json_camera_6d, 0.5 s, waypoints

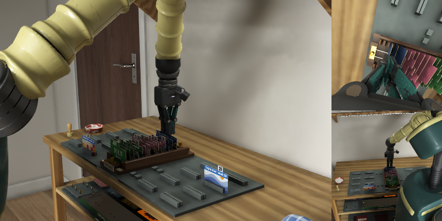R 7 61 1582, 0 96 27, -82 15 -55, 0. Camera 541, -2 -97 -24
{"arm": {"position": [0.007, 0.061, 1.582], "rotation": [0.567, 0.218, -0.795, -0.824, 0.151, -0.546], "gripper": 0.000}}

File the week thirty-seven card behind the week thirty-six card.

{"arm": {"position": [0.006, 0.068, 1.586], "rotation": [0.566, 0.182, -0.804, -0.824, 0.153, -0.545], "gripper": 0.000}}
